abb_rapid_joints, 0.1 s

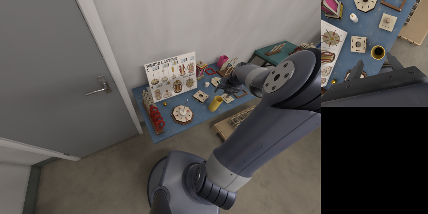R joints 4 29 87 1 45 -1, 572 -32 202, 32 -1 -95, -6 -100 0, 70. Torso joints 503. Base. Camera 8 178 717, 52 19 -83, 35 -94 0
MoveAbsJ [3.9,29.3,87.1,0.6,44.6,-0.9], vmax, fine, tool0;
g_MoveTo 69.9;
Set_torso [503.3];
Set_base [0.0,0.0,0.0];

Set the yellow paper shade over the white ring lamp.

MoveAbsJ [4.9,33.5,88.6,0.3,38.2,-0.5], vmax, fine, tool0;
Set_base [0.0,-0.1,0.0];
